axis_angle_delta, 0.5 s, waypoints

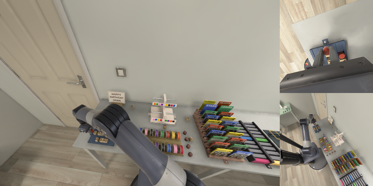R 337 562 63, 0 8 -100, 100 -2 0, 20. Base. Camera 25 164 730, 76 7 -65, 10 -100 0

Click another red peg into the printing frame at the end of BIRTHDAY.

position: 0.0 -0.3 -1.7; gripper: 0.0
base: 0.0 0.0 0.0
